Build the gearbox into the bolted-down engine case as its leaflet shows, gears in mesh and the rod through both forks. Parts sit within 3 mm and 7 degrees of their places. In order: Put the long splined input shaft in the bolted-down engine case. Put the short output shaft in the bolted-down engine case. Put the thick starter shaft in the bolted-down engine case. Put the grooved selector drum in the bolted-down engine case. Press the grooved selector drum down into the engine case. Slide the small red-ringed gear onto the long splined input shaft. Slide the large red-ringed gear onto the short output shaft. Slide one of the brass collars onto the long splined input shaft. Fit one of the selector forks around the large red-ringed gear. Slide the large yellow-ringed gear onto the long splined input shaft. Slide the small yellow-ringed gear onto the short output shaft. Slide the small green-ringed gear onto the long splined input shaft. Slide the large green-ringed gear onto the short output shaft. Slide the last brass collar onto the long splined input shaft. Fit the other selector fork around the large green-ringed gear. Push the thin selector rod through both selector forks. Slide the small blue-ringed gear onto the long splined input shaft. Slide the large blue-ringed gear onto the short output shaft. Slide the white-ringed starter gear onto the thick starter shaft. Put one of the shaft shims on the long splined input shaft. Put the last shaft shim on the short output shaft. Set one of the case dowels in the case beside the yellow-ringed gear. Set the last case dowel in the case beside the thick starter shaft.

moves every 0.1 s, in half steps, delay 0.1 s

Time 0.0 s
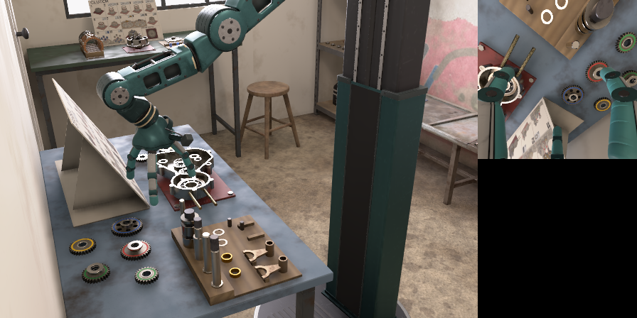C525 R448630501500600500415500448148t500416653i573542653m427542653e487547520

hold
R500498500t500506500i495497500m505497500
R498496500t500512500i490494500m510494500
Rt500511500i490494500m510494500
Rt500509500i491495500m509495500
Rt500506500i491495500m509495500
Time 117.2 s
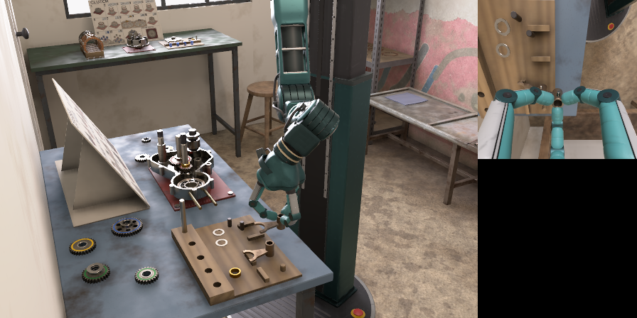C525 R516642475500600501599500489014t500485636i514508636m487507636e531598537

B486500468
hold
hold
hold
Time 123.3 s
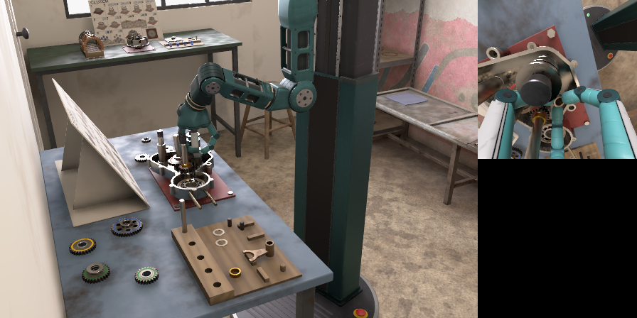C525 R466645566505600500587496451014t500485635i514508637m487507636e536606582

R492500514501462504500i489493491m510496494
R490502514501464504500i489493490m510496494
R490502514499466504500i489492490m509497496
R488502514499474504500i488492489m509497497
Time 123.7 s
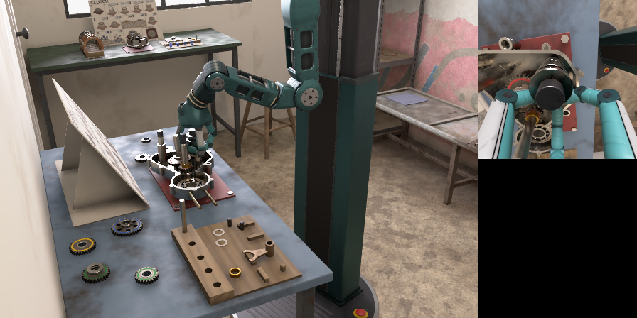C525 R465645568503600501597497475014t500486635i515509638m488507634e540606583

R488502514500480502500i488492489m509497498
R488502512500488502500t500503498i488492488m509497498
R490502512501494504500i488492488m509497498
Ri487492487m509497498
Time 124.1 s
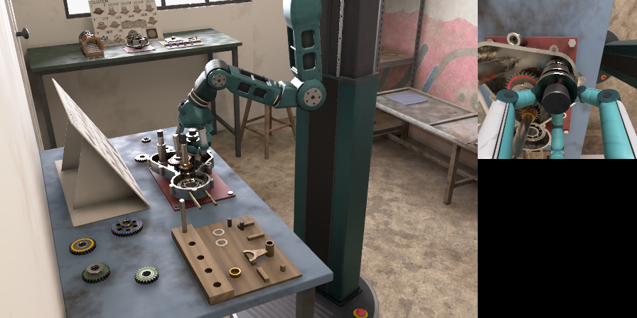C525 R465645569501600500599498490014t500487635i515509638m487508633e543605582

Ri487492487m509497498
Ri487492487m509498499
Rm509498499
Rt500502499i487492486m509498499
Rm509498500
R491502506502502500500i486492486m509498500
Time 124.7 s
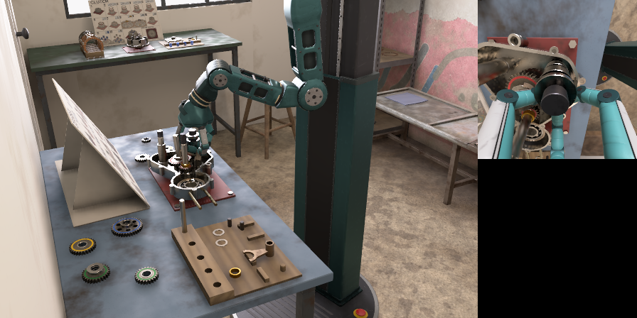C525 R465645570501600499600499490014t500487635i515509638m487508633e544605583

R494502501502514502500m509499500
R497502494502528502500m508499500
R500502488502538502500m508499500
R503502485502540500500i486492486m509499499
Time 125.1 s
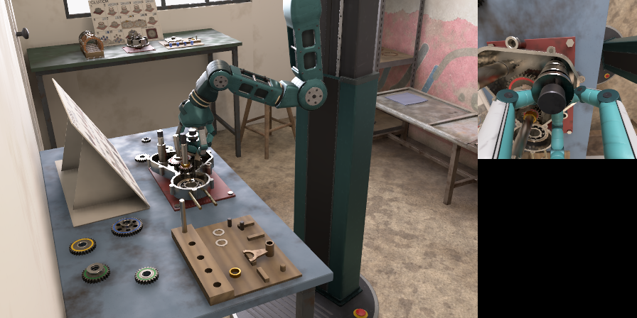C525 R465645569499600500598501481014t500487635i515509638m486508634e543605583

R510502486502534500500i486492486m510498497
R516502487500528498500m511498495
R522500490500522498500i488493488m511498494
R523496492500516500500i488493489m511497494
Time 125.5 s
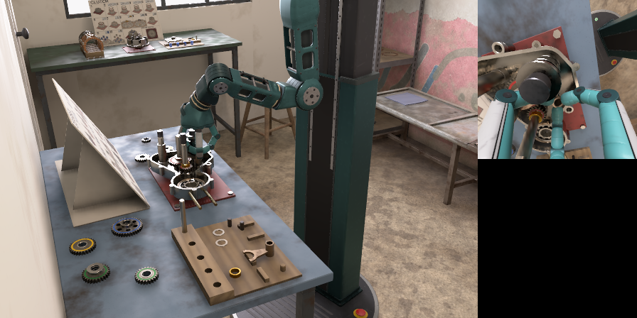C525 R467645566500600501591501458014t500485635i513508635m486508638e541606584

R515488495500510500500m511497494
R507480495500508498500m511497494
R502480498500506498500i489494491m511497493
R502486498i489494492m511497493
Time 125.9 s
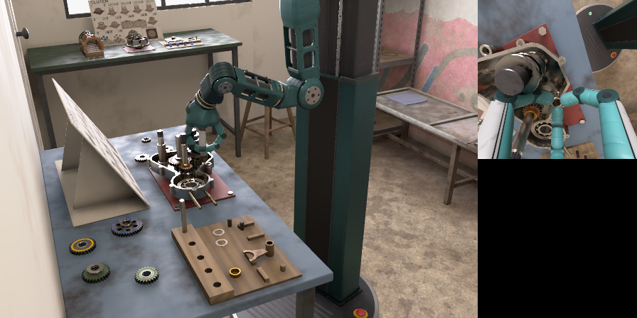C525 R470643565500600501586500450014t500485636i512507634m486508638e541606585

Rm511497493
Rt500505497i490494492m511497493
Rm511497493
Rm511497493
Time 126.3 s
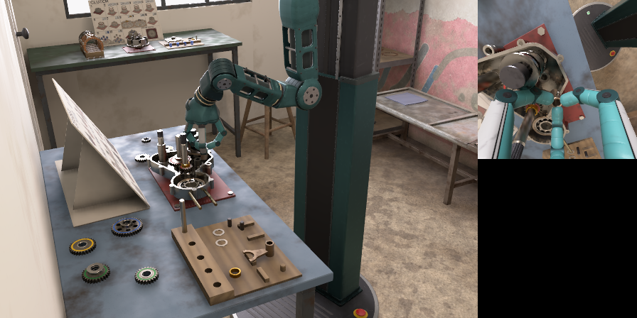C525 R470641565500600500586500449014t500485636i512507634m486508638e540606585

Ri490495493m511497493
Rm511496492
Rm511496492
R498500502497494496500m512496492
R498502502495488495500m512496492
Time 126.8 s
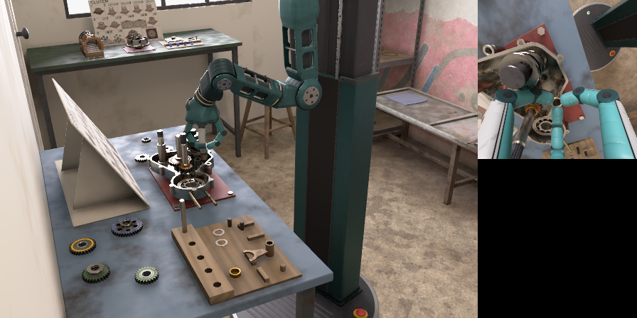C525 R470641565500600500586500449014t500485636i512507634m486508638e540606584

R499502504493486493500i491495494m512496492
R499504504493486493500m512496492
R497508505495488495500m512496492
R496514503499492494500m512496492
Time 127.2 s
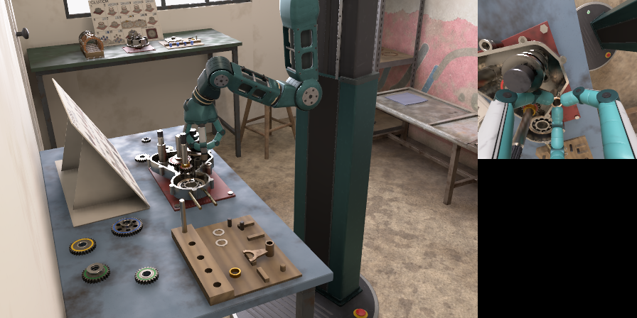C525 R470642565505600496590494457014t500485636i512507634m486508638e540606583

R496514503499496496500i491496494m512496491
R498510502500496498500m512496491
R500506502500498500500m512496491
R498502500m512496492
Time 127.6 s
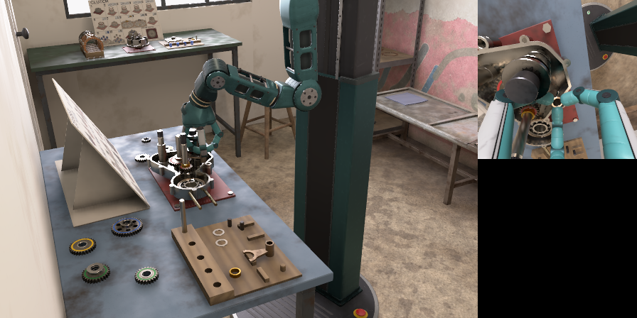C525 R470644566508600496592491461014t500485636i513507635m486508637e540606583

R492502501m512496492
R486500501500498500500i491496494m512496492
R484500501i491496494m512496491
R484500499m512496491
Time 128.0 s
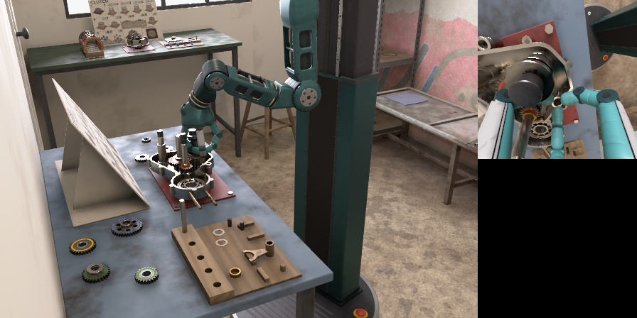C525 R468644566508600496592491462014t500485636i513507635m486508637e539606582

R484498501500498500500m512495491
R486498503500496500500m512495491
R489498506500490502500i490495492m512496491
R490498510500484502500i490495492m512496492
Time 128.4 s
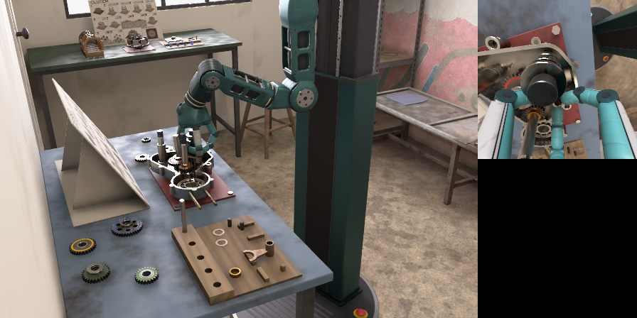C525 R466644566508600496592491463014t500485636i513508636m486508637e537606582

R488500514500480502500m511496492
R488500514501480504500i489495491m511496492
R488500514499482504500i489495491m511496492
R488500514499482504500t500503498i489495491m511496493
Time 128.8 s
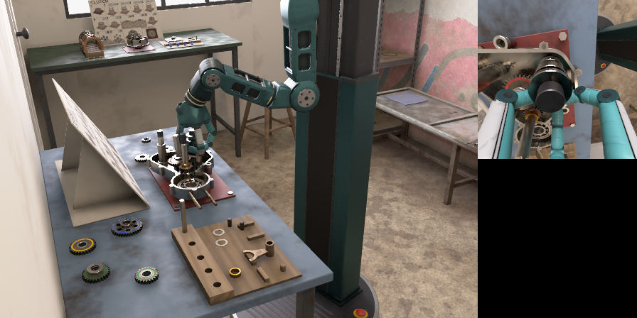C525 R466644568508600497597492476014t500486636i514508637m486508636e539606582

R489500516501484504500i489495491m512496494
R489500516501484504500i489495491m512495494
R491502516i488495490m513495493
R493504516500494502500t500502498i493496495
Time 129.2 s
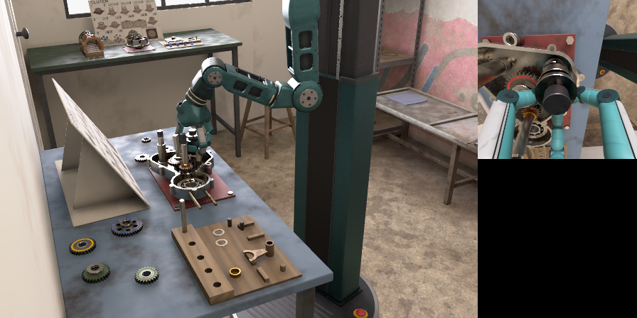C525 R465644569506600497599494488012t500488634i511507635m484509636e540606581

R492506514i499500501
hold
hold
Rm514492492
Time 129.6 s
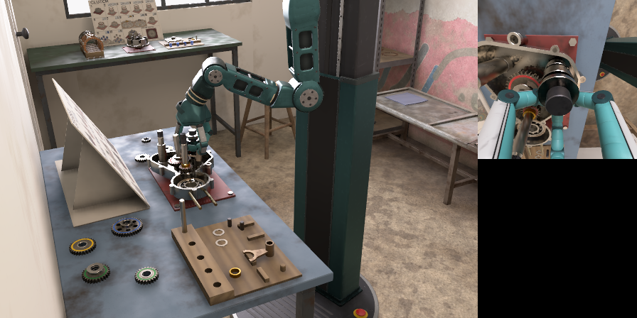C525 R465644569505600496599495490008t500489633i506503631m483510637e541606581

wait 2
Rt500497502i504502503m509495496
Rt500495503i507504505m506497498
Rt500497501i504502502m508495496
Rt500502498i498499498m513492493
Rt500505496i494496495m516491490
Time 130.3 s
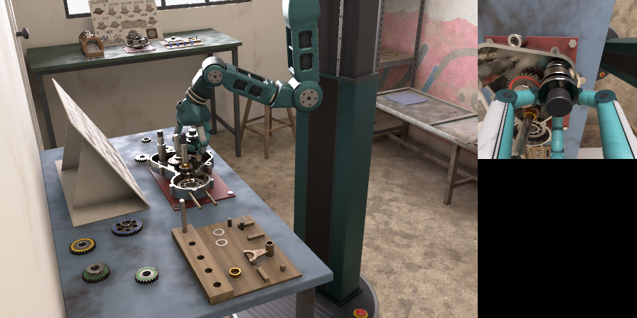C525 R465644570505600496599495490016t500486635i510506634m481511638e541606581

R497506505505508503500
R500504500510518508500t500502499i497498498m516491491
R499502496510526508500i499499500
R500502492505532507500t500501500i500500501m512493493
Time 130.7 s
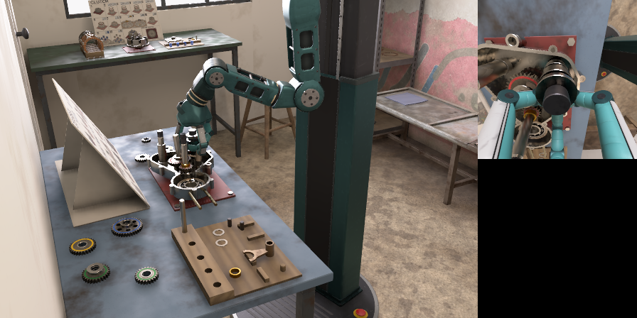C525 R465644569503600498599497485007t500489632i506503631m484509636e542606582

R502502489503534504500t500502499i499500500
R504502489502536500500i498499498m508495495
R510500488500530500500i497498496m506496496
R518500488500520500500i496497495m505497497
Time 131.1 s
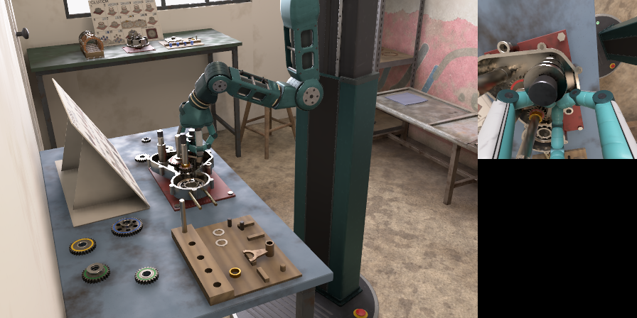C525 R466644567500600501593501462006t500489633i508504633m489507635e541606584

R523498492500512500500i496497495
R519494494500510500500i496496496m505497498
R513488495500508498500i496496496
R506482497500508498500t500504500i496498499m509495495
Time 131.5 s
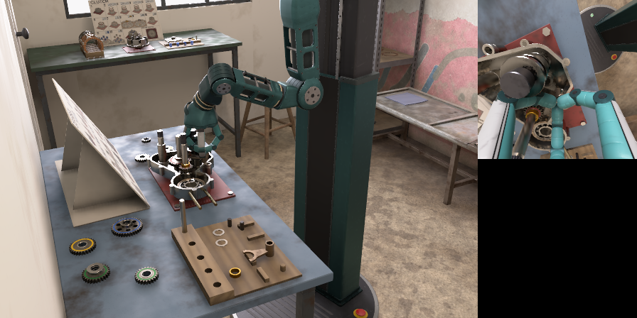C525 R469644566500600501588501452005t500489633i508504632m489506635e541605585

R502482498
R500488498i495497498
R502494498500502500500t500504499i494497497m507496496
Rt500499504i501501504m500500503
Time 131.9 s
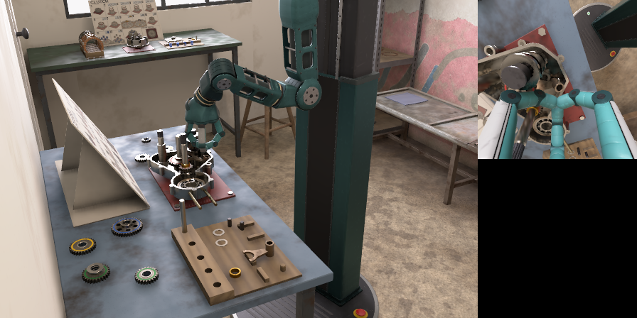C525 R470641565500600501586500449000t500492633i506504633m493504634e540606584

R500500500t500502503i499499503m502499502
Rt500503502i498499502m503498501
R500500500t500501500i499500500m501499499
R500494500t500503498i497498498m504497497
R500482500i496498497e500482500
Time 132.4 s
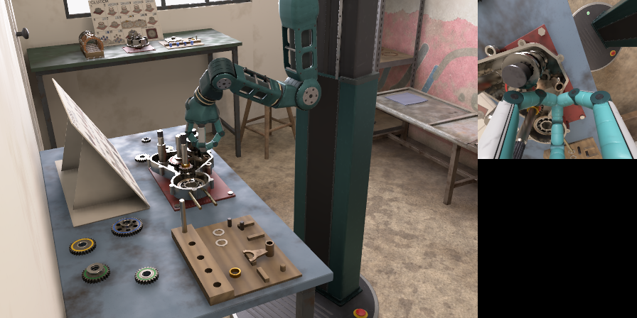C525 R470640565500600501585500448000t500492638i507504637m493504638e540606584

R500466500e500464500
R500454500e500454500
R500446500e498456498
R500450500e498456498
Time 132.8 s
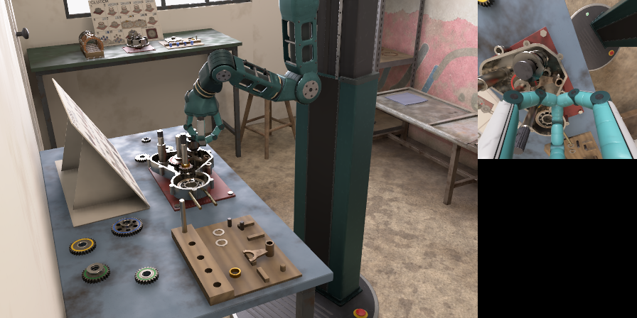C525 R470634565500600501585500448000t500492637i507504637m493504637e539600584

R500452500e498456500
R500456500e500456500
R500456500e500456500
R500462500e502456502
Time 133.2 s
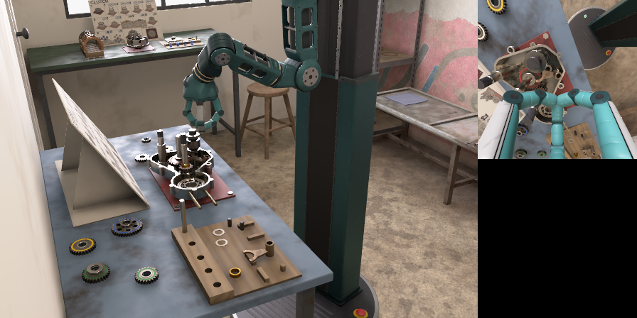C525 R470625565500600501585500448000t500492637i507504637m493504637e539591584

R500472500e505458503
hold
hold
hold
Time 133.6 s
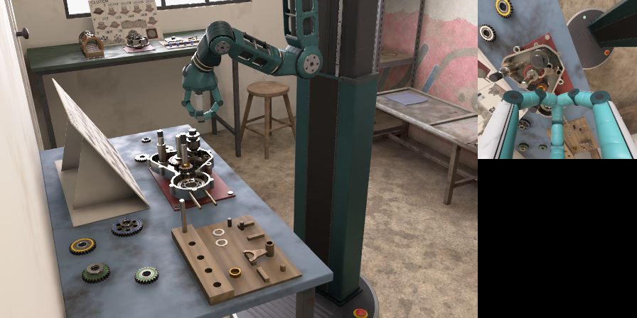C525 R470618565500600501585501448000t500492637i507504637m493504637e540583584

hold
hold
B499500500
B491500500
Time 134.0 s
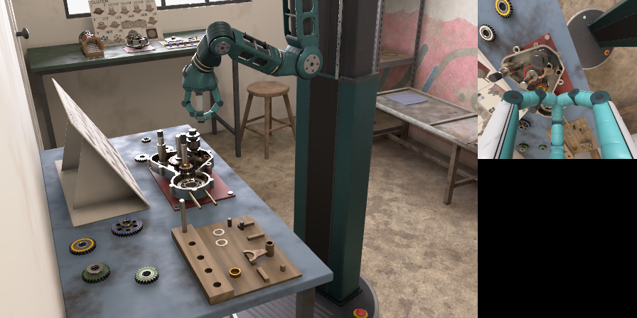C525 R470618565500600501585500448000t500492637i507504637m493504637e540583584

B477500500
B462500496
B450501491
B442501491
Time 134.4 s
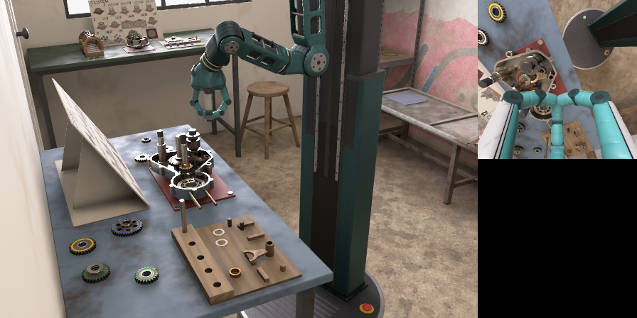C525 R478618570500600501586500449000t500492637i507504637m493504637e546583590

B438501493
B441502495
B448502495
B458502497
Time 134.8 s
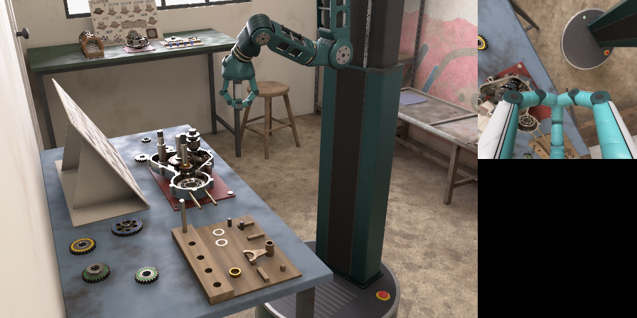C525 R496618586500600501586501448000t500492637i507504637m493504637e564583606

B472502499
hold
hold
hold
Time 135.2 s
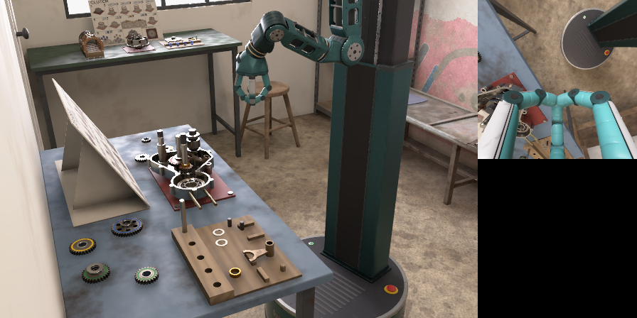C525 R505618595499600500585501447000t500492637i507504637m493504637e574583614

hold
hold
hold
hold
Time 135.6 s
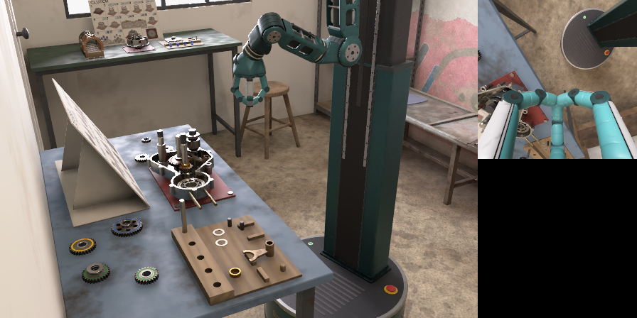C525 R504618594500600501585500448000t500492637i507504637m493504637e573583614

hold
hold
R488506488498508502500i497498498 B500500500
R480510481495518507500t500499499i500500499m501500498
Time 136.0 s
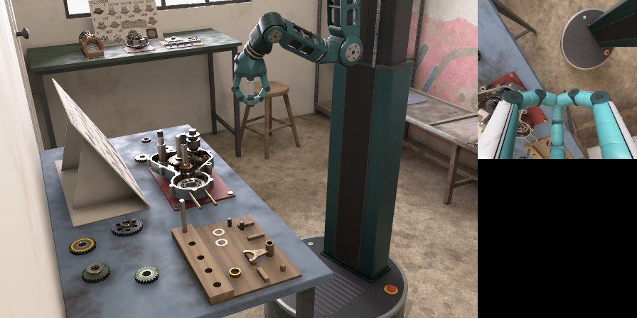C525 R504618594500600501585501448000t500492637i507504637m493504637e574583614

R473514475494526511500t500493499i507504500m494503499
R468518469494530513500t500488500i511506500m490506499
R465520464494532513500t500490500m490506500
R462520462492532512500t500494500
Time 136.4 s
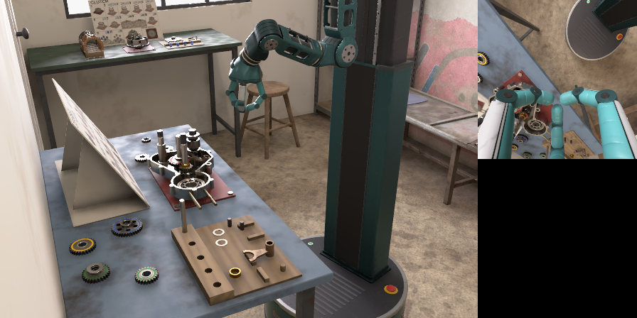C525 R498621588492600498573504432016t500483637i514508636m487508636e569584612

R462520462492534512500
R463522464492534514500
R465520466492532514500
R465520466492532514500
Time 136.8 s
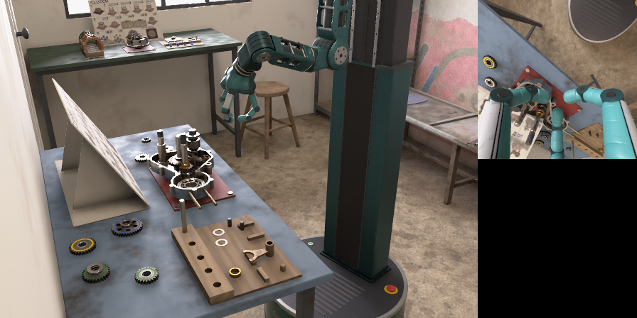C525 R490626580482598495555506417025t500479636i517510637m482510637e562584607

R465520464492532514500
R463520464492534514500
R463522464492534512500
R463524464492532512500
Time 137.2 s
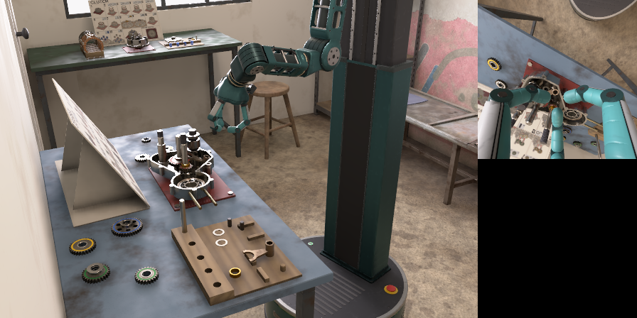C525 R482630573471596496533506406025t500479636i517510637m482510637e556583602

R466528470494526511500
R469532475496520509500
R477532486497512505500
R487528494
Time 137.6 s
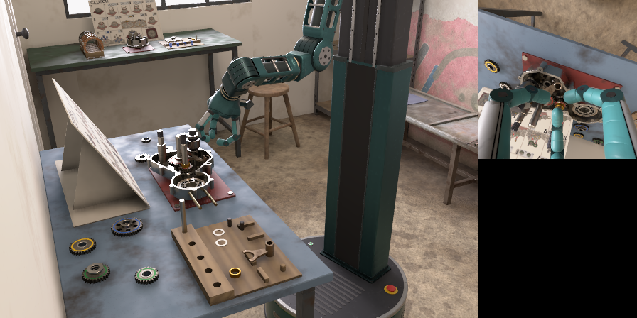C525 R475636567464593498515504401025t500479636i517510637m482510637e549581595

R494520499
R496510501
hold
hold
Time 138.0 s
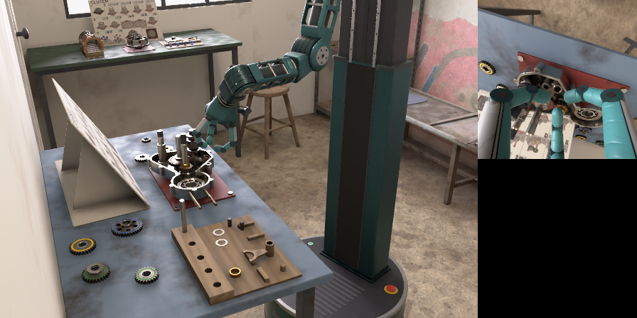C525 R473640567464593498515503401025t500479636i517510637m482510637e547580594

R500500500
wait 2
R496510501
R494522501498500500500
R492528500
R492526500
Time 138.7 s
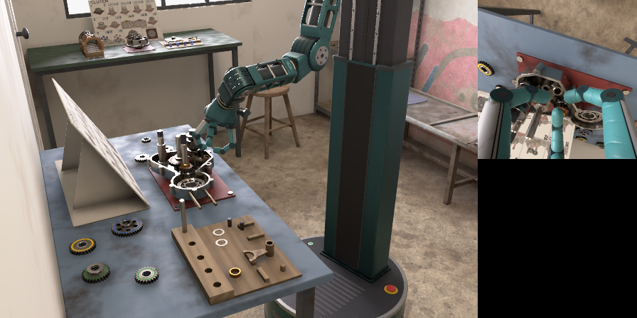C525 R473642567464593497515503401025t500479636i517510637m482510637e546580593

R494520499
R496514501
R496510499
R496508501
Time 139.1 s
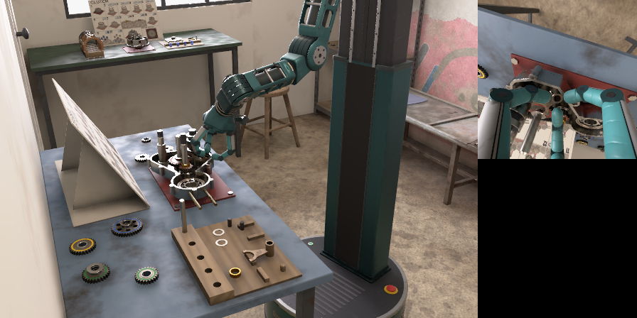C525 R471646567464593497515502401025t500479636i517510637m482510637e545580592

R498506500
hold
hold
hold
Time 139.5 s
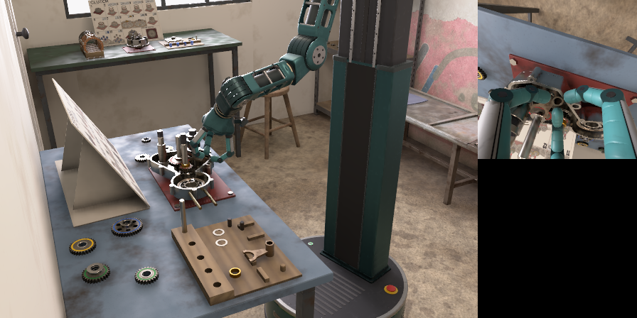C525 R471648567464593497515502401025t500479636i517510637m482510637e544580592

R500500500
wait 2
Rt500506500i495497500m504497500
hold
Rt500505500i500500499m504497500
Rt500504500i501500499m505497500
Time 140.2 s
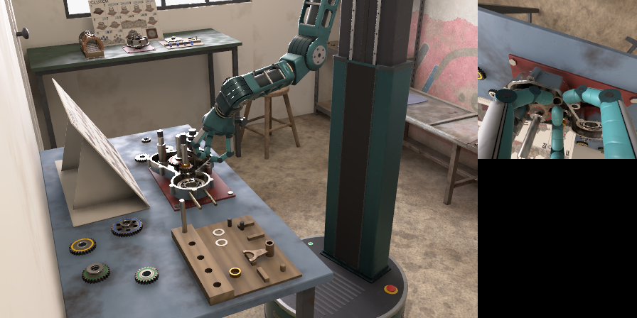C525 R471648567464593497515502401018t500484637i516509638m485509637e544580592

Rt500501500
R498502500t500500499i496497498m502499498
Rt500502498i493496497m503498497
hold
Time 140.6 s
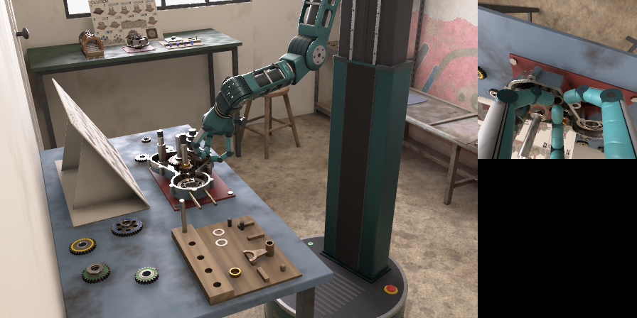C525 R471648567464593497515502401016t500485636i517510637m487507636e544580592

Ri493496497
Rt500503498i493496496m504498497
R498500502t500504497i492495495m505497496
R498496502m506497496
R498492500t500505497i491494495
